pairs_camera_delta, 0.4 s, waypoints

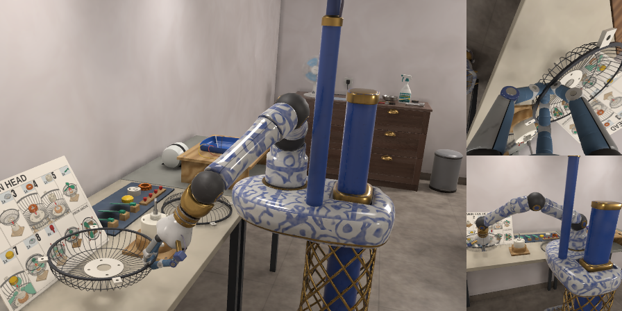R -198 260 1133, -56 75 34, -80 -61 3, 0, tips 0 -7 144, 4 3 144, -5 3 145. Base. Camera 682, 4 -96 -28

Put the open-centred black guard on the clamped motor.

position x=+0 y=-2 z=+0 rotation rx=+0.2 ry=+0.0 rz=+0.3 grip=+50 thumb thumb_x=+0 thumb_y=+32 thumb_z=-27 index index_x=-37 index_y=-22 index_z=-44 middle middle_x=+38 middle_y=-22 middle_z=-45 | base forward=+0 left=+0 turn_left=+0.0
